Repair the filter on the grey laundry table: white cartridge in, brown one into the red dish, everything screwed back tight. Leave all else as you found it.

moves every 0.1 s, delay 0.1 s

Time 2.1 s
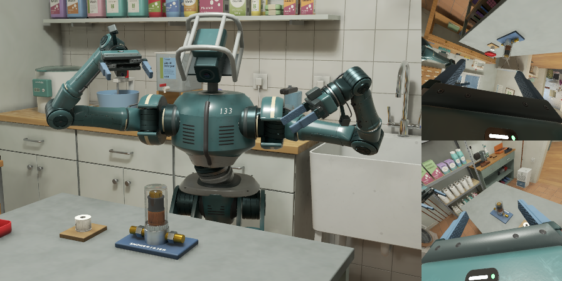C511 R446535628537537415408501460110e377570689 L553566602416554494507501400110e623586656

hold
R500498500 L500498500
R500494500e500494500 L500494500e500494500
R500488500e500488501 L500488500e500487501
R500483501e500483499 L500483500e500484500
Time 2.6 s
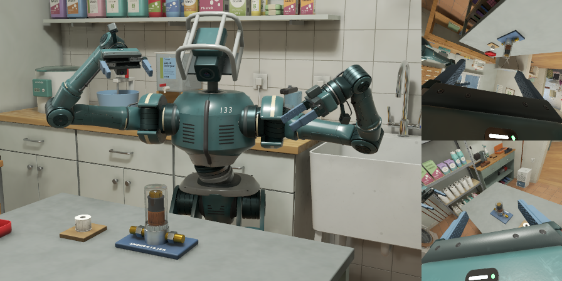C511 R446533628537537415408501460110e377569689 L553564602416554494507501400110e623585656

R500478500e501479498 L500478500e499480498
R500476499e501477498 L500476500e499478498
R500477500e500478499 L500477500e499479499
R500478500e500478500 L500478500e500478500
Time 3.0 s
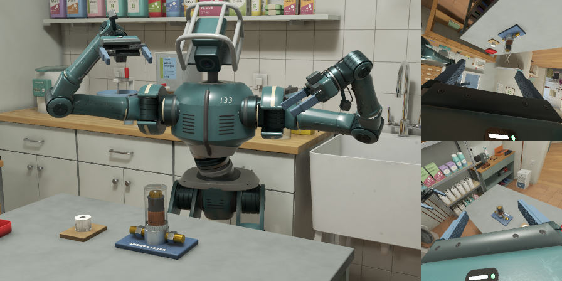C511 R446524628537537415408501460110e377561689 L553554602416554494507501400110e623576655

R500477500e500477500 L500477500e500478500
R500478500e500478500 L500478500e500478500
R500479500e500479500 L500479500e500478500
R500479500e500479501 L500480500e500479500
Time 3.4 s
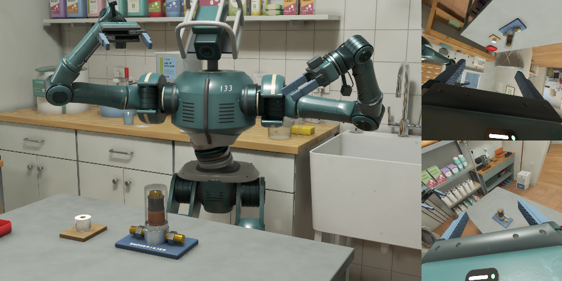C511 R446513628537537415408501460110e377548688 L553543602416554494507501400110e622564655

R500482500e500482501 L500482500e500482501
R500484500e500484500 L500483500e500483500
R500484500e500484500 L500484500e500483500
R500484500e500484500 L500484500e500484500
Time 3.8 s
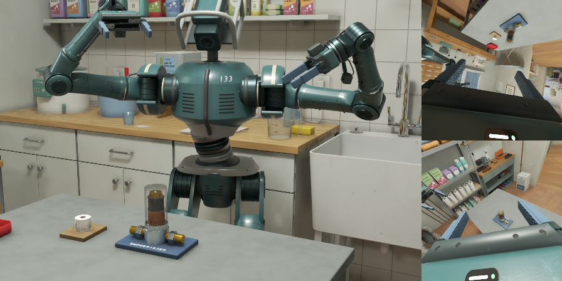C511 R446506628537537415408501460110e377543689 L553537602416554494507501400110e622558655

R500484500e500484500 L500484500e500484500
R500484500e500483500 L500484500e500484500
R500482500e500482500 L500482500e500482500
R500482500e500482501 L500482500e500481501
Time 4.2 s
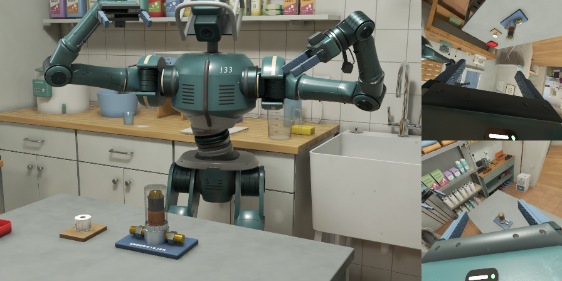C511 R446498628537537415408501460110e377533689 L553528602416554494507501400110e622549655

R500484500e500484500 L500484500e500483501
R500486500e499484501 L500486500e501484502
R500489500e498487503 L500490500e502485503
Re498493503 L500495500e503492503
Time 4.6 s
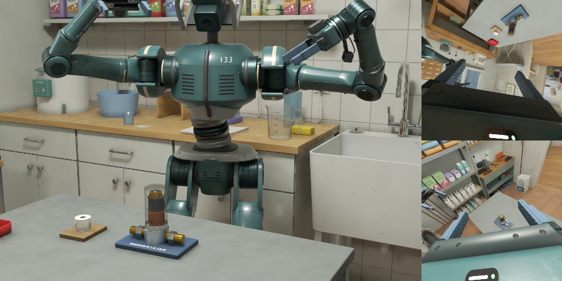C511 R446492628537537415408501460110e377528689 L553522602416554494507501400110e623544656

hold
hold
hold
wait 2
B502503497
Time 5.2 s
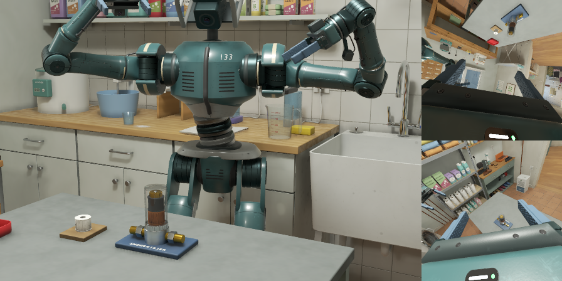C511 R446491628537537415408501460110e377526690 L553522602416554494507501400110e623541656

B506508491
B512514484
B518521477
B522526471
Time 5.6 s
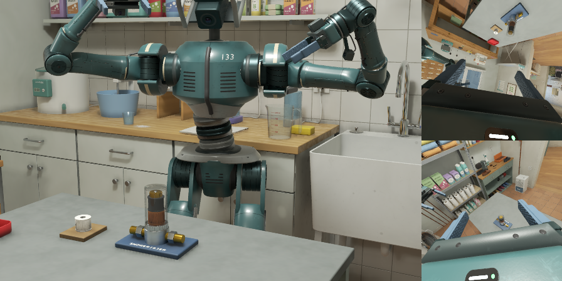C511 R446491626535537414407501463110e380526690 L553522597416554497504500400110e625541645

B525530466
B527532463
B528533462
B528533463
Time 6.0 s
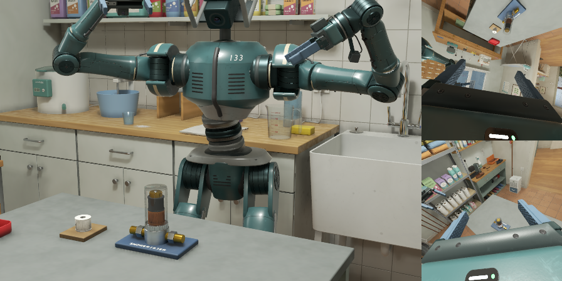C511 R447491619525537410404501473110e388526689 L550522578416554506493501400110e627541619

B527531464
B524528467
B521525472
B516520478
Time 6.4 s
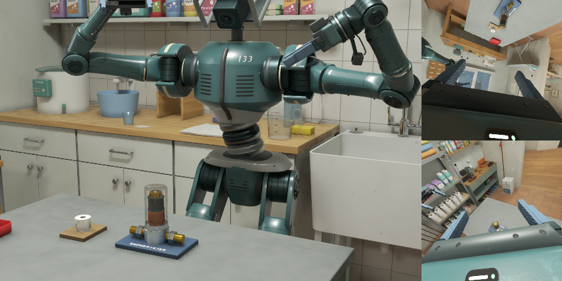C511 R447491612517537409402501482110e394526689 L546522562417554514484501401110e626541599

B511514484
B506507491
hold
hold
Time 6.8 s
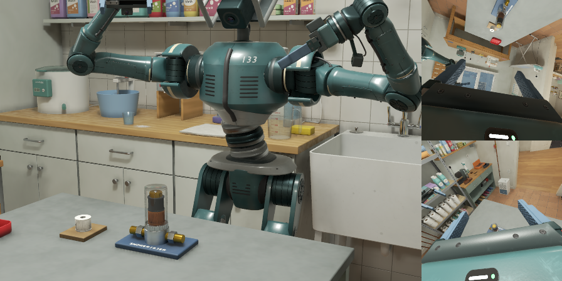C511 R447491609512537408401501488110e398526688 L543522554418554518479501402110e625541586

hold
hold
hold
hold
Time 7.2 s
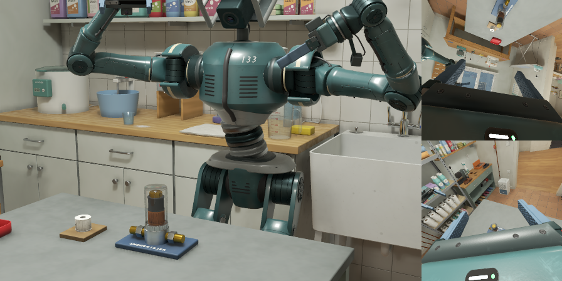C511 R447491609512537408401501488110e398526688 L543522554418554518479501402110e625541587

hold
L496503501499501499468
L491508502497503498500
L483515504495506495500
L476522505493509493500
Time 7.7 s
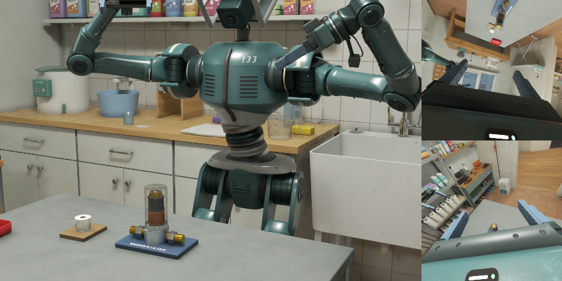C511 R447491609512537408401501488110e398526688 L541523554419556519477499403097e624542586

L470527506491511492500
L468529506490511491500
L468530506490511491500
L467530506490511491500
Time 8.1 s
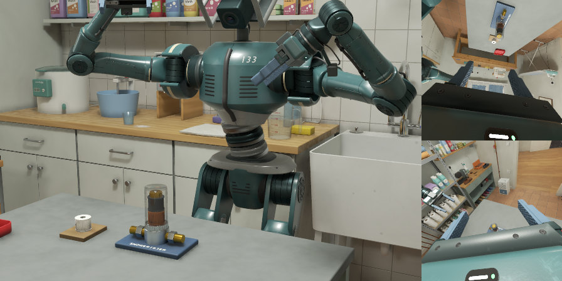C511 R447491609512537408401501488110e398526688 L529535557430567523462491408078e614544579

L467529506490512490500
L467529506490512490500
L468529506490511491500
L468529505490511491500
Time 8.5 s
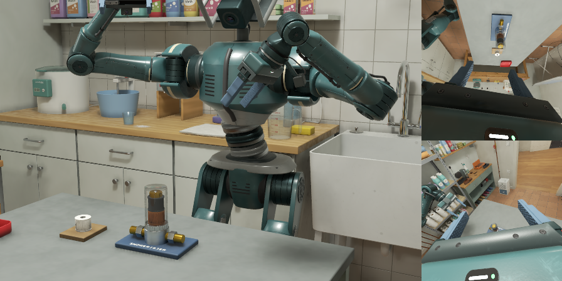C511 R447491609512537408401501488110e398526688 L514548559445580523444485418078e600545573

L468529505490511491500
L467529505490512491500
L468529505489512491500
L468529505489511491500
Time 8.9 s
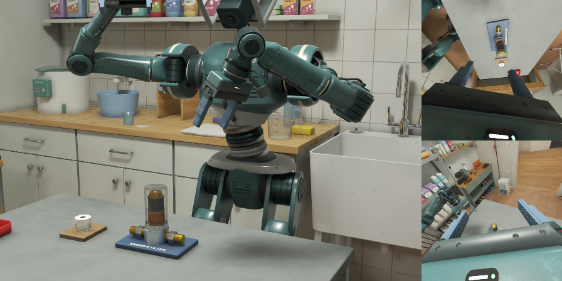C511 R447491609512537408401501488110e398526688 L498562561463591518427483434078e580546570

L469528504490511491500
L471525503490512491500
L480518502490512491500
L487514501490511491500
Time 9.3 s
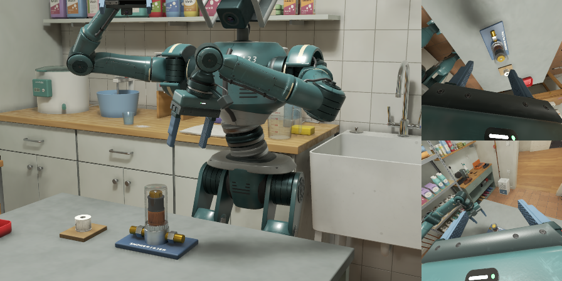C511 R447491609512537408401501488110e398526688 L485574563479597509414486451078e565544570

L481520502492510492500
L471529504496509492500
L469532505497509493500
L473530505497508494500
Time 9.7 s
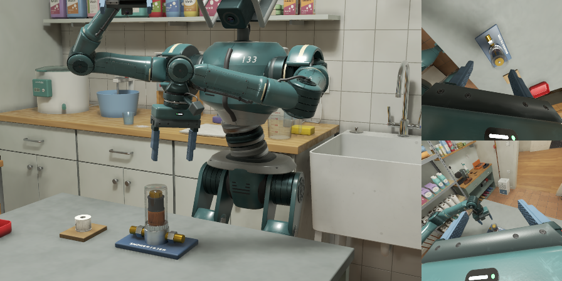C511 R447491609512537408401501488110e398526688 L475584564493600502406494465078e550545574

L482522503498506495500
L490512501499504497500
L496505500
hold
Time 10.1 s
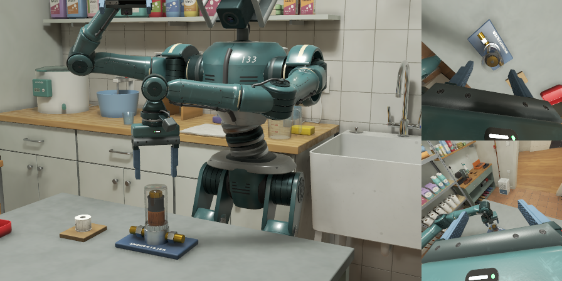C511 R447491609512537408401501488110e398526688 L469592565500600500404500473078e542545577

L500500500500500500500
hold
hold
L501505500
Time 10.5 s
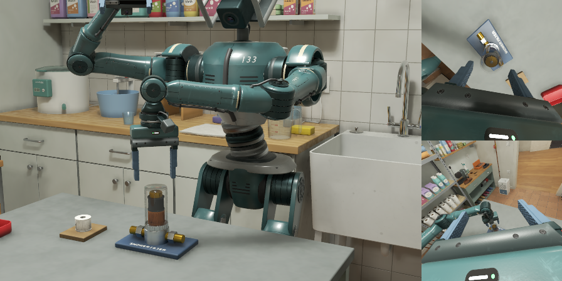C511 R447491609512537408401501488110e398526688 L468592565500600500404500474078e542546578

L501512499500500499496
L501522499
L500529500
L500530500
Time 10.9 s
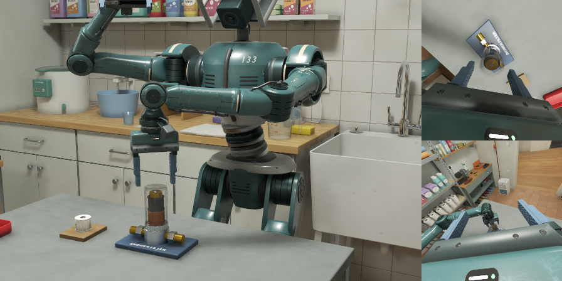C511 R447491609512537408401501488110e398526688 L469597564501600500404501474074e542548578

L500526500
L499518500
L499511500
L500505500
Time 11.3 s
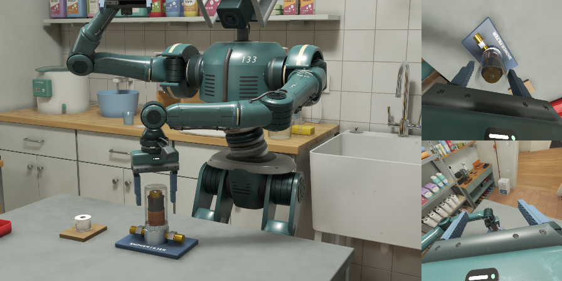C511 R447491609512537408401501488110e398526688 L469609564501600500404501474074e541553579

hold
hold
L500500500500500500460
L500500500500500500460
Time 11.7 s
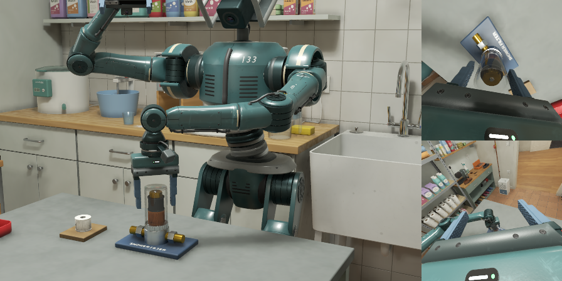C511 R447491609512537408401501488110e398526688 L469610564501600500404501474074e541554579

L500500500500500500460
L500500500500500500460
L499500500500500500460
L499500500500500500490
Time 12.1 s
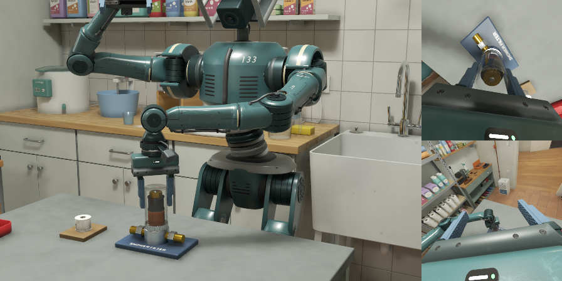C511 R447491609512537408401501488110e398526688 L469610564501600500404501474056e541554579

L500500500500500500490
L500500500500500500490
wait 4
L499499500500478500500
L499499500500456500500
L499499500500447500500
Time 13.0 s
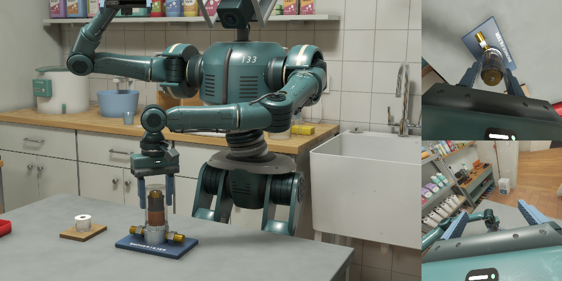C511 R447491609512537408401501488110e398526688 L469610564501600500411501454056e541554579

L500499500500447500500
L500499500500447500500
L500499500500447500500
L500499500500447500500e500508503
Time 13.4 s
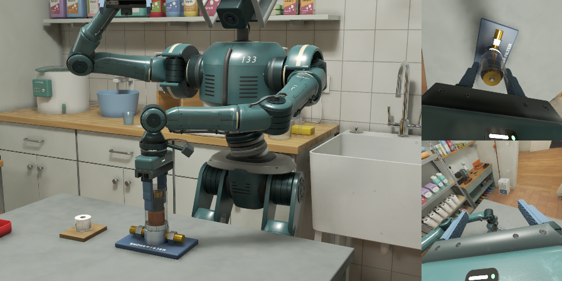C511 R447491609512537408401501488110e398526688 L469610564501600500481501402056e541556580

L500499500500448500500
L500499501500448500500
L500499501500447500500
L500499501500447500500
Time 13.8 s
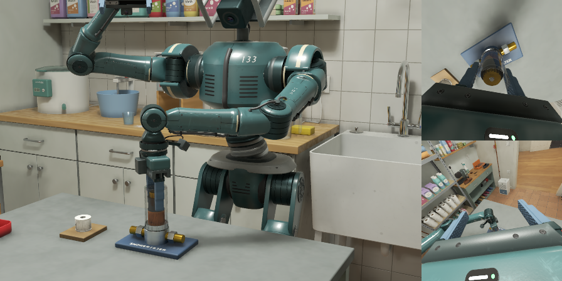C511 R447491609512537408401501488110e398526688 L469610564501600501548500412056e541558581

L500499501500448500500
L500499502500448500500
L500499502500448500500
L499499502500448500500
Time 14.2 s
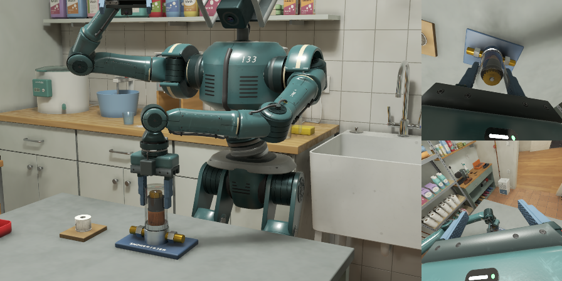C511 R447491609512537408401501488110e398526688 L469610564500600501596500472056e541560581

L499499502500447500500e497509505
L499499502500447500500
L499498502500448500500
L499498502500448499500
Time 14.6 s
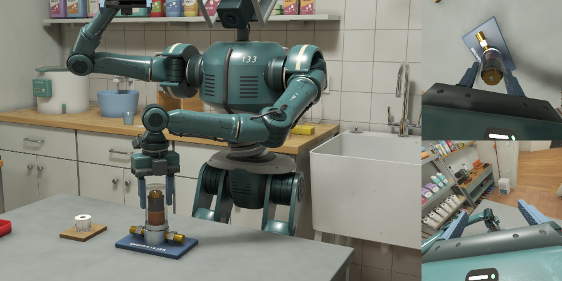C511 R447491609512537408401501488110e398526688 L469610564500600500587500549056e541563583

L498498502500451499500
L498498502500470500500
L498499501500490500500
hold
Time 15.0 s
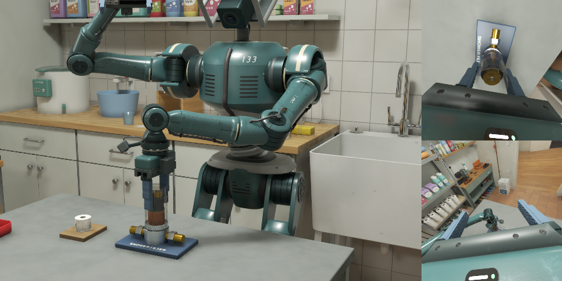C511 R447491609512537408401501488110e398526688 L469610564500600500548500588056e540566584

hold
L498499501500500500511
hold
L498499501
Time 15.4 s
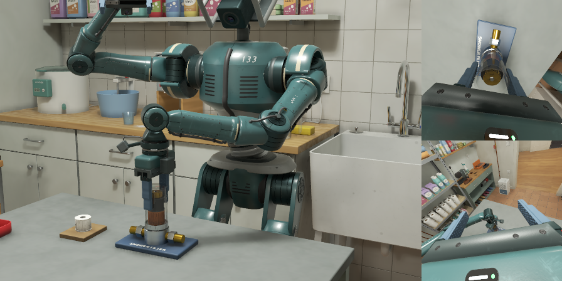C511 R447491609512537408401501488110e398526688 L469609564500600500547500588067e540566584

hold
L501500500500512500500
L501500500500533500500
L500500500500547500500
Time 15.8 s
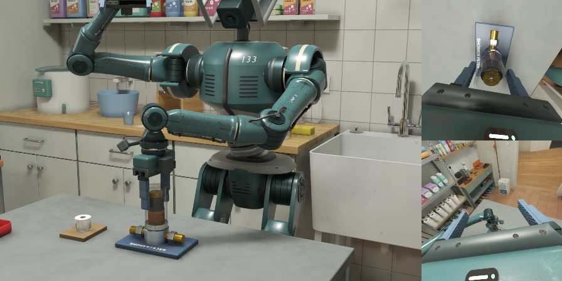C511 R447491609512537408401501488110e398526688 L469609564500600500559500581067e540565584

L500500500500551500500
L500500500500551500500
L500500500500551500500
L500501500500551500500e500497498
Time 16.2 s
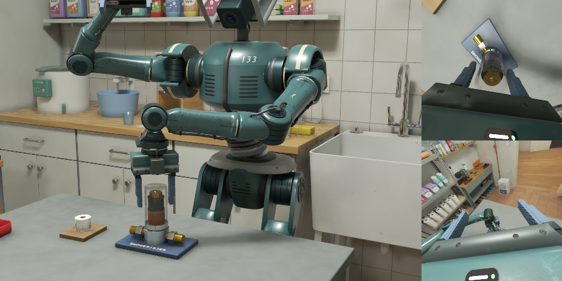C511 R447491609512537408401501488110e398526688 L469609564500600500600500509067e541561582

L500500500500551500500
L500500500500552500500
L500500500500552500500
L500500500500551500500
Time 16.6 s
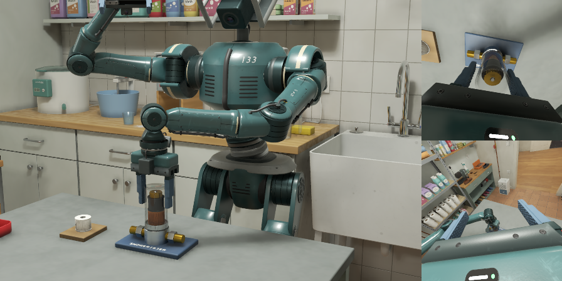C511 R447491609512537408401501488110e398526688 L469609564501600500583500444067e541560581

L500500500500551500500
L500500500500552500500
L501500500500552500500
L501500500500551500500
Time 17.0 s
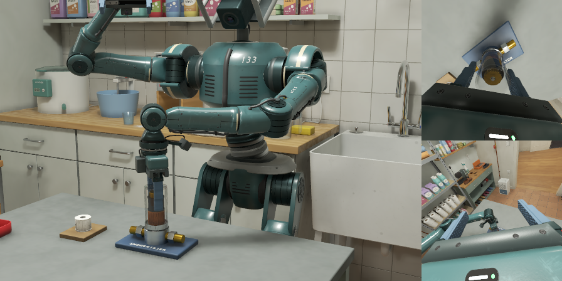C511 R447491609512537408401501488110e398526688 L469609564501600500520500402067e541557580

L500500500500551500500
L499500500500551500500
L500500500501552500500e500499500
L500500500501552500500
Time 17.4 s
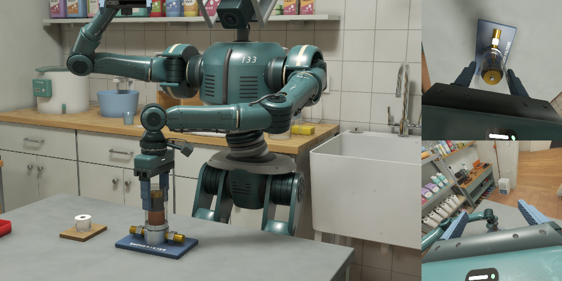C511 R447491609512537408401501488110e398526688 L469609564501600500446500416067e541555579

L500500500500551500500
L500500500500551500500
L500500500500552500500
L500500499500552500500
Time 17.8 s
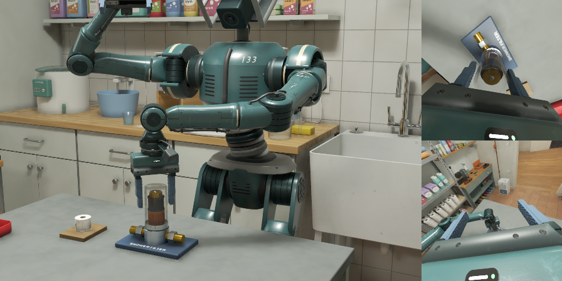C511 R447491609512537408401501488110e398526688 L469609564501600500403501478067e541553579

L500500500500551500500
L500500500500551500500
L500500500500551500500
L500500500501540500500
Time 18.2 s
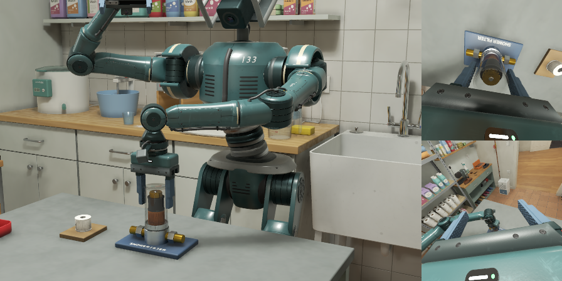C511 R447491609512537408401501488110e398526688 L469609564501600500415501552067e541551579

L500500500500520500500
L500500500500505500500
hold
L500500500500499500460
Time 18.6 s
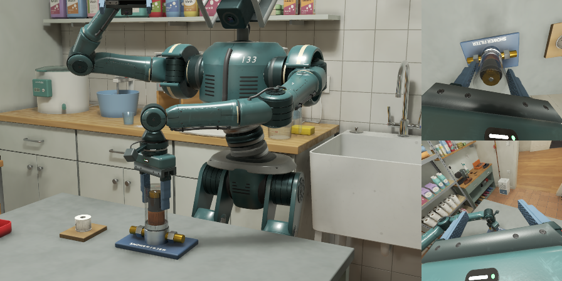C511 R447491609512537408401501488110e398526688 L469609564501600500432500573067e542551578

L500500500500500500460
L500500500500500500460
L499500501500500500490
L499500501500500500490
